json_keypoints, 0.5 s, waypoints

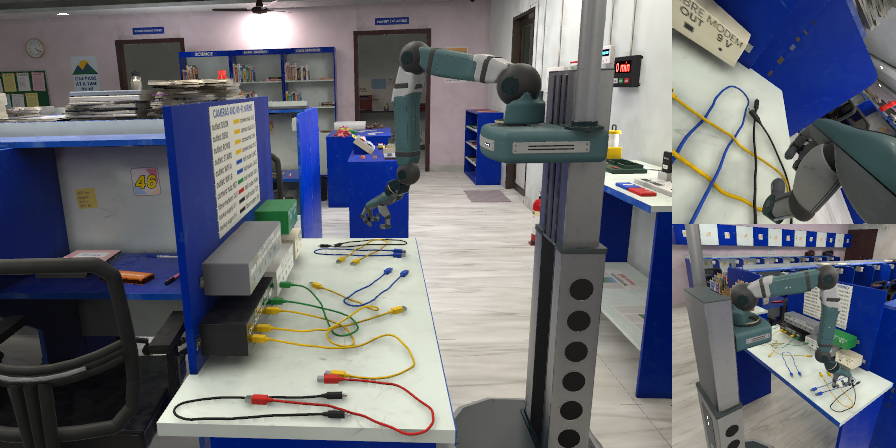R 453 -277 65, 1 -9 -100, 85 -52 6, 19, tips 16 22 106, 17 70 107, 6 43 74. Base. Camera 421 1571 546, 9 -97 -24, -100 -8 -3
{"arm": {"points": [451.2, -265.2, 184.6, 436.0, -266.3, 64.0, 469.6, -286.8, 66.4], "thumb": [16.4, 22.3, 106.4], "index": [16.9, 70.1, 107.5], "middle": [6.5, 43.4, 73.7]}, "base": [0.0, 0.0, 0.000]}

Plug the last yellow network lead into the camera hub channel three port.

{"arm": {"points": [443.8, -247.2, 153.0, 417.0, -264.1, 35.7, 452.3, -277.6, 35.7], "thumb": [16.8, 24.2, 105.9], "index": [16.7, 69.2, 107.4], "middle": [5.8, 43.9, 74.4]}}
